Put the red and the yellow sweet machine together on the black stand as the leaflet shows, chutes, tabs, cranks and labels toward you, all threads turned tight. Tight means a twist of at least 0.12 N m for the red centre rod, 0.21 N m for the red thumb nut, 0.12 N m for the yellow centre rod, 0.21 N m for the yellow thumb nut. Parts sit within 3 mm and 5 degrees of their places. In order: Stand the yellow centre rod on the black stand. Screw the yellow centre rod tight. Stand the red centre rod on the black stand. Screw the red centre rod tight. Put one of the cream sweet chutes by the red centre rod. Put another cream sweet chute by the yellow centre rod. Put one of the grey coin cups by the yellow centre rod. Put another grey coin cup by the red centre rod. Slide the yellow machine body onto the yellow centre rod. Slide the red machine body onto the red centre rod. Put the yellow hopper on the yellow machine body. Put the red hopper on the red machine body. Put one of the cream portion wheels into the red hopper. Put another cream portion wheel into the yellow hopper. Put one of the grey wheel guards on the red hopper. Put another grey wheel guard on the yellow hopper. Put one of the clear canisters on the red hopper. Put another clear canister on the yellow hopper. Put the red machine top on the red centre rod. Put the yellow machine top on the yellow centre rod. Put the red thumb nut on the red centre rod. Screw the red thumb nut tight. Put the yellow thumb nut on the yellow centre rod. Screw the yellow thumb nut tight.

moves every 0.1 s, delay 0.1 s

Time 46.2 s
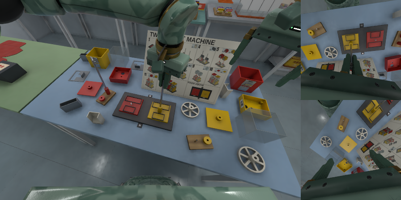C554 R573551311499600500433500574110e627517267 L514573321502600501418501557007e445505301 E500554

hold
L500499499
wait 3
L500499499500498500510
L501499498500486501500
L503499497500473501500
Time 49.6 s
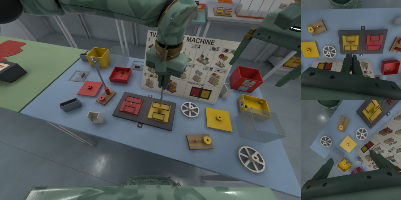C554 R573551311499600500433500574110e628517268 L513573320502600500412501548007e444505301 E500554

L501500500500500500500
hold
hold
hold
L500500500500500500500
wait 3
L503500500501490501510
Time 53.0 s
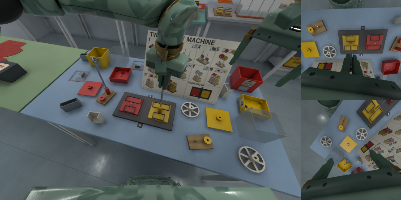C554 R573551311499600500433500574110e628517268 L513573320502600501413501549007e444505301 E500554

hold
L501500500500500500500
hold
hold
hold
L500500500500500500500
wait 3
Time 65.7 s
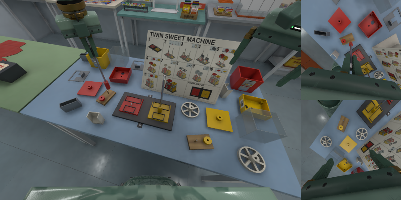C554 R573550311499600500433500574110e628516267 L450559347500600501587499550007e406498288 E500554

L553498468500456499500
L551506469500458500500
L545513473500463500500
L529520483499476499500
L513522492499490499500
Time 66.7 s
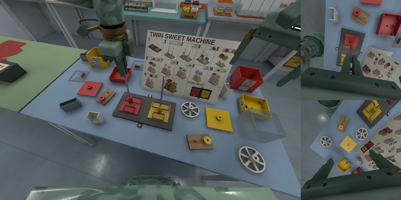C554 R573550311499600500433500574110e627516267 L478567331501600500526499597007e418496292 E500554

L500501501
L500502501
L500502501
L500503500
L500504499
L500504499
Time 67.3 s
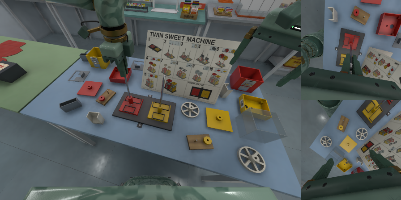C554 R573550311499600500433500574110e627516267 L478568331501600500526499597007e418497293 E500554

L499504500
L500504500
L500504499
L500503499
hold
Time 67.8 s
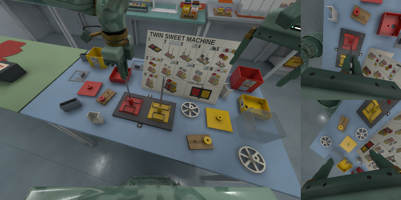C554 R573550311499600500433500574110e627516267 L478571331501600500526500597008e417499293 E500554

L500499500
L501499500
hold
hold
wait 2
L502499502499516500500
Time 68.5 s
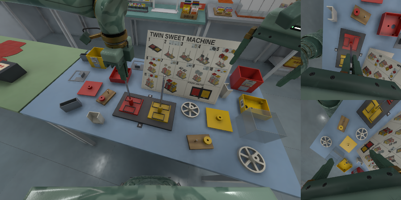C554 R573550311499600500433500574110e628516268 L477572331501600501526499597007e418499293 E500554

L502499502499534500500
L502499502499547500500
L502499501499554500500
L502499501499556500500
L502499501499557500500
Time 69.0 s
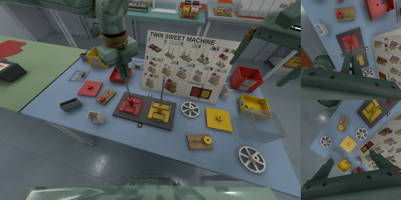C554 R573550311499600500433500574110e628516268 L477572331501600501585498553007e417500294 E500554

L502499501499558500500
L502499501499557500500
L502499501499557500500
L502499502499558500500
L502499502499558500500
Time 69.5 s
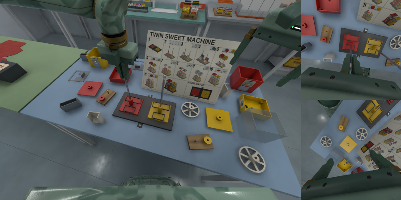C554 R573550311499600500433500574110e628516268 L477572331502600501592499460007e416501294 E500554

L502499502499557500500
L502499502499557500500e503498500
L502499502499557500500
L502499502499557500500
L502499502499557499500
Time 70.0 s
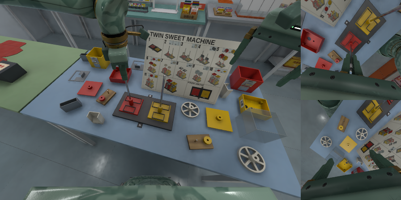C554 R573550311499600500433500574110e628516268 L477572331501600501498501400007e417501295 E500554

L502499502499558499500
L502499502499558499500
L502499502499558499500
L502499502499557500500
L502499502499557500500
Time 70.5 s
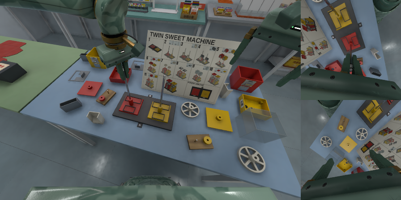C554 R573550311499600500433500574110e628516268 L477572331501600501417502445007e416502295 E500554

L502499502499555500500
L502499502499546500500
L502499502499533500500
L502499502499518500500
hold
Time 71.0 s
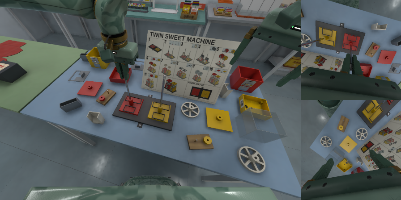C554 R573550311499600500433500574110e628516268 L477572331502600501405501530007e416502295 E500554

hold
hold
L501500500500500500500
hold
hold
hold
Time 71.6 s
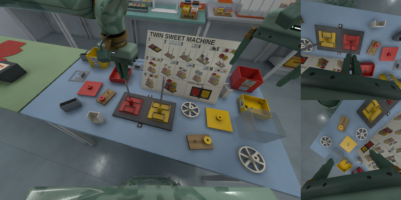C554 R573550311499600500433500574110e628516268 L477572331502600501406501535007e415502295 E500554

L500499500
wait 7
L501499500500483500510
L502499501500465501500
L501500501500452501500
L500500500500445500500
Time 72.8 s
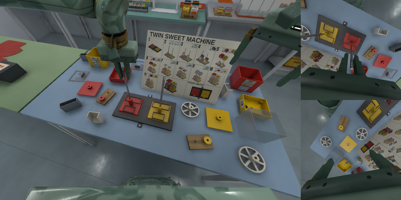C554 R573550311499600500433500574110e627516267 L478572331501600501400501501017e416502295 E500554

L500499500500442500500
L500499500501441500500
L500500499501441500500e500498499
L500500499500442500500
L500499499500442500500
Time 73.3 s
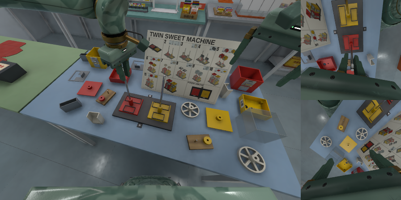C554 R573550311499600500433500574110e627516267 L478572331501600501464501407017e416502295 E500554

L500500499500441501500
L500500500500441501500
L500499500501442500500
L500499499501442500500
L500499499501441501500e502497499
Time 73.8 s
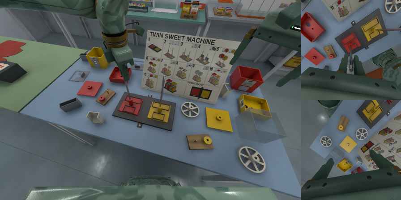C554 R573550311499600500433500574110e627516267 L478572331502600501559500419017e416503295 E500554

L500499500500441501500
L500499500500442500500
L499500499501441500500
L499500499501441501500
L500500499500442501500
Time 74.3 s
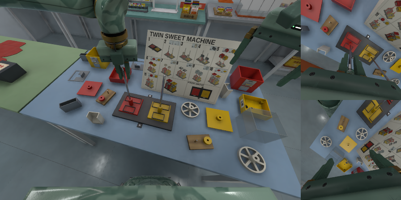C554 R573550311499600500433500574110e628516267 L477571331501600501598498518017e416502295 E500554

L501500500500442500500e501499500
L500499500501441500500
L500499499501441500500
L500500499500441500500
L500500500500444500500
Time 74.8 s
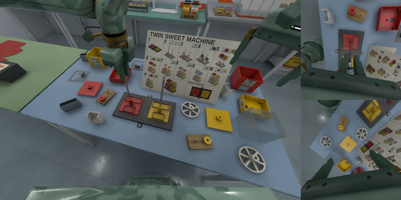C554 R573550311499600500433500574110e627516267 L478572331502600501517499599017e416503295 E500554

L500499500500454501500
L500499499500470500483
L500499499500500500500e500498499
L499500499500528500500e501497499
L499500501500547500500
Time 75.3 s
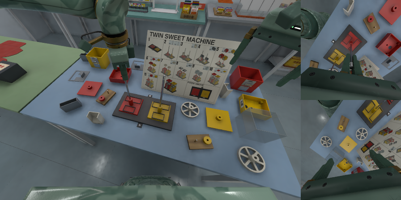C554 R573550311499600500433499574110e627517268 L478572331501600501483499598007e416503295 E500554

L499500501499556500500
L499500502499559500500
L499500502499560500500
L499500503499560500500
L500500503499560500500
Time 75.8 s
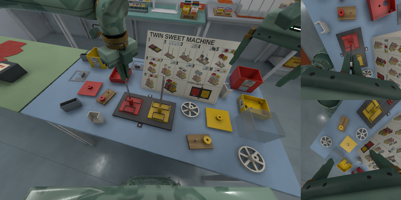C554 R573551311499600500433499574110e627517268 L478572331501600501576498565007e416503295 E500554

L500500504499560500500
L500500504499560500500
L501500504499560500500
L502500504499561500500
L502500504499560500500
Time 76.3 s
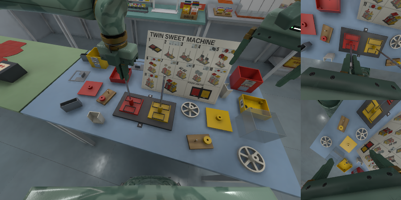C554 R573550311499600500433500574110e628517268 L477572331502600501592499461007e415503295 E500554

L503500504500560500500
L503500504500560499500
L504500503500561499500
L504500503499561499500
L504500502499560499500e504497500
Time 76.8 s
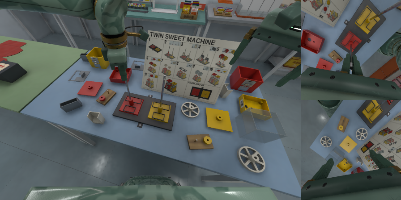C554 R573550311499600500433500574110e628517268 L477572331501600501494501400007e416503295 E500554

L504500501499560499500
L504500501499561499500
L504500500499561500500
L504500500499560500500
L503500499499560500500
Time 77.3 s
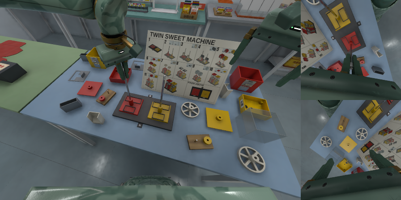C554 R573550311499600500433500574110e628517268 L477572331501600502413502451007e416502295 E500554

L503500499499558500500
L502500499498548500500
L502500499499535500500
L501500499499519500500
hold
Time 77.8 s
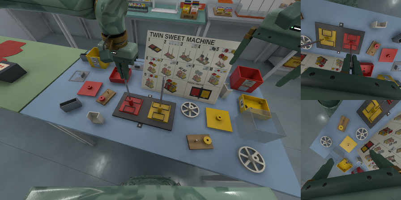C554 R573551311499600500433500574110e628516268 L477572332502600501406501533007e416503295 E500554

hold
L501500499499484501510
L501500499499465501500
L501500499499452500500
L500499499500445500500
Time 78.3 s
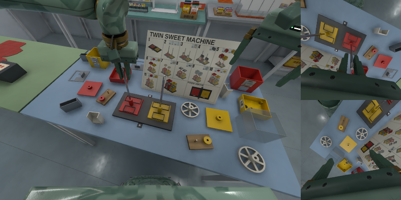C554 R573551311499600500433500574110e627517267 L478572331501600500400502491017e416503295 E500554

L499499499500442501500e502497499
L500499500500442501500
L500499500501442500500
L500500499501442500500
L499500499500441500500
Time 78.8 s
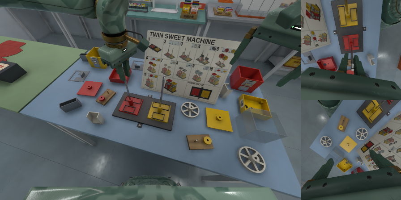C554 R573550311499600500433500574110e627516267 L478572331501600501453501412017e416502295 E500554

L500500500500441500500
L500499500501441501500
L500499499501442501500e501497499
L500499499500442500500
L500500499500441500500
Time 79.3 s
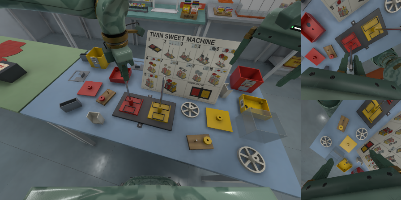C554 R573551311499600500433500574110e627517267 L478572331501600501558500419017e416503295 E500554

L500500500500441501500
L500500500501442501500
L500499499501442500500e500498499
L500499499501441500500
L500499500500441501500
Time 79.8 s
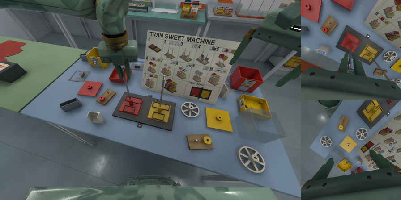C554 R573551311499600500433500574110e627517267 L478572331502600501599498516017e416503295 E500554

L500500500500442501500
L500500499500442500500
L500500499501441500500
L500499499500441500500e502497499
L500499499500444500500
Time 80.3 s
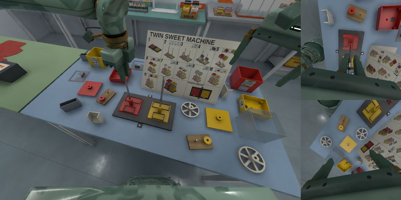C554 R573550311499600500433500574110e628516267 L478572331501600501529499596017e416503295 E500554

L500499500500454501500
L499500499500469501483
L499500499500499500500
L499500501500528499500
L499500501500547499500
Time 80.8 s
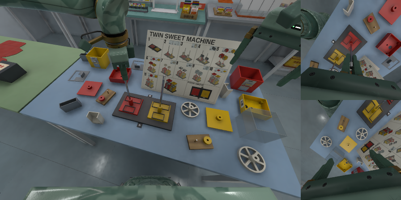C554 R573550311499600500433499574110e627516268 L478572331501600501483500599007e416502295 E500554

L499500501499556499500
L499500502499560499500
L499500502499560499500
L499500503499560499500
L500500503499560500500
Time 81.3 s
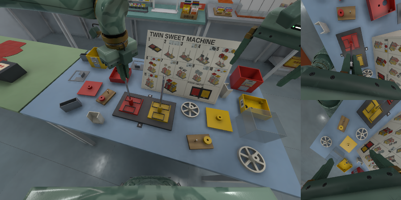C554 R573550311499600500433499574110e627516268 L478572331501600501577498564007e416502295 E500554

L500500504499560500500
L500500504499560500500
L501500504499560500500
L502500504499560500500
L502500504499560500500e504497500
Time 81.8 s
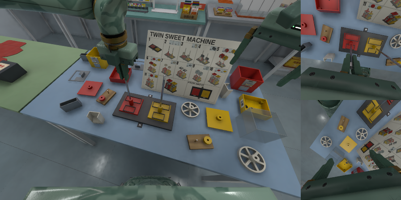C554 R573550311499600500433500574110e628516268 L477572330502600501591499460007e415503295 E500554

L503500504500561500500
L503500504500561500500
L504500503500560500500
L504500503499560499500
L504500502499561499500
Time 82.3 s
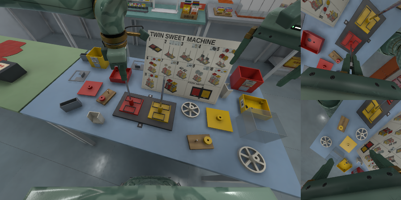C554 R573550311499600500433500574110e628516268 L477572331501600501504501400007e416502295 E500554

L504500501499560499500
L504500501499560499500
L504500500499560499500
L504500500499560500500
L504500499499560500500
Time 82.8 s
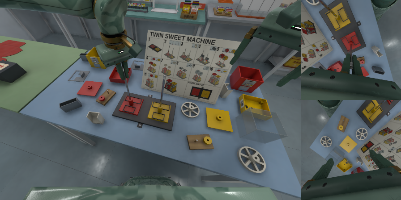C554 R573550311499600500433500574110e628516267 L477572331501600502412502452007e415503295 E500554

L503500499498559500500
L502500499498548500500
L502500499499535500500
L501500499499519500500
L501500499499507500500
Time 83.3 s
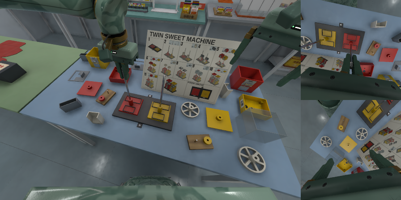C554 R573550311499600500433500574110e628516267 L477572331502600501406501534007e415503295 E500554

hold
hold
L501500499499483501510e504497500
L501500499500465501500
L500499500500452500500
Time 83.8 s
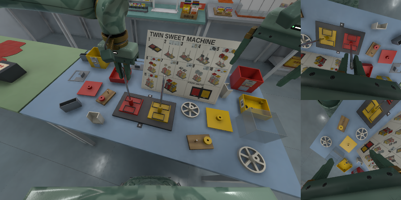C554 R573550311499600500433500574110e627516267 L478572331501600501402501519017e416503295 E500554

L499500499500445500500
L499500499500442500500
L500499499500441500500
L500499500500441500500e500498499
L500500500501441501500
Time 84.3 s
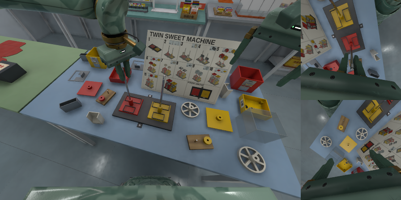C554 R573550311499600500433500574110e627516267 L477572331502600500435501424017e416503295 E500554

L500499499501442501500
L500499499500442500500
L500500500500441500500
L500500500501441500500
L500499499501442501500
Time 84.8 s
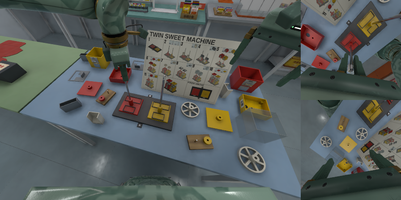C554 R573550311499600500433500574110e627516267 L478572331501600500539500408017e416503295 E500554

L500499499500441501500e500498499
L500500500500441500500
L500500500501441500500
L500500499501442501500
L500499499500442501500
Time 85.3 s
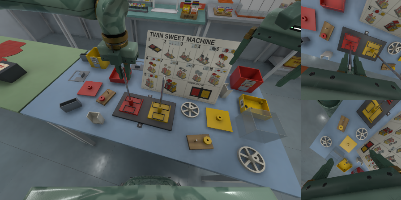C554 R573551311499600500433500574110e627516267 L478572331501600501600499506017e416503295 E500554

L500499499500441500500e500498499
L500500499501441500500
L500500499501441501500
L500499500500441500500
L500499500500441500500
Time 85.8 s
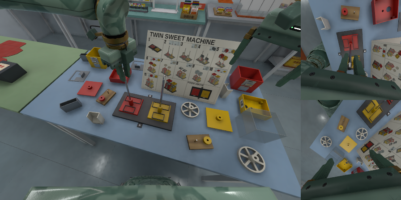C554 R573551311499600500433500574110e627517268 L478572331501600501549499587017e416503295 E500554

L499500499500444500500
L500500499500454500500e501498499
L500499500500470500483
L500499500500499500500
L500499501500528500500
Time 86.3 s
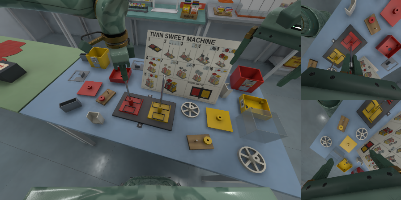C554 R573550311499600500433499574110e627516268 L478572331501600501477500597007e416502295 E500554

L500499501500547500500
L499499501500556500500
L499499502499560500500
L500499502499560500500
L500499503499560500500
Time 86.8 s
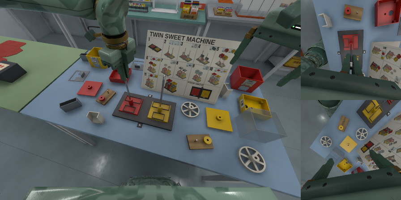C554 R573550311499600500433499574110e627516268 L478572331501600501561498580007e416502295 E500554

L500499503499560500500
L500499503499560500500
L501499504499560500500
L501499504499560500500
L502499504499560500500
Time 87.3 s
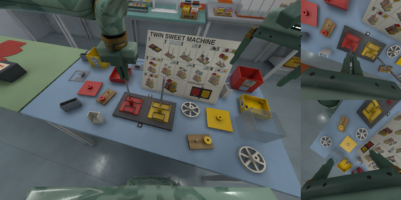C554 R573550311499600500433500574110e628516268 L477572330502600501598499481007e415503295 E500554

L502499504500560500500e505496500
L503499504500561499500
L503499503500561499500
L503499503500560499500
L504499502500560499500
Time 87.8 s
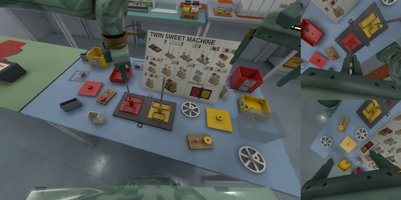C554 R573550311499600500433500574110e628516268 L477572331501600501526500404007e416502295 E500554

L504499502499560499500
L504499502499560499500
L504499501499560499500
L504499500499560499500
L504499500498561499500
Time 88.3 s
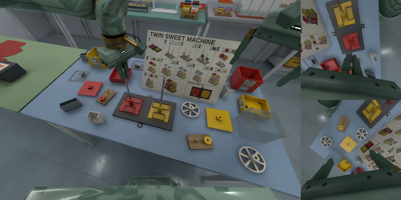C554 R573550311499600500433500574110e628516268 L477572331501600502426502433007e416503295 E500554

L503499500498561500500
L503499499499558500500
L502499499499547500500
L502499499499535500500
L501499499499520500500
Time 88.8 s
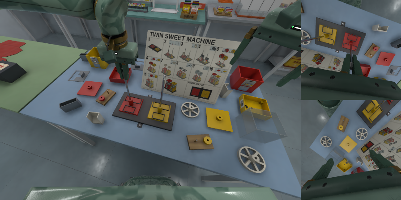C554 R573550311499600500433500574110e628516267 L477572331502600501405501530007e415503295 E500554

hold
hold
L501499499499483501510
L501499499499465501500e504497500
L501500500500453500500
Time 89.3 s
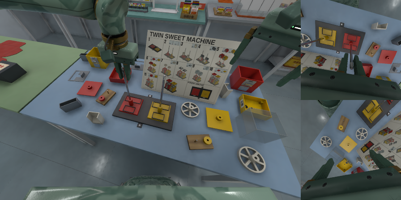C554 R573550311499600500433500574110e627516267 L478572331501600501402501518017e416503295 E500554

L500500500500445500500
L499500499500442500500
L499499499500442501500
L500499499500441501500
L500499500501441500500e500498499
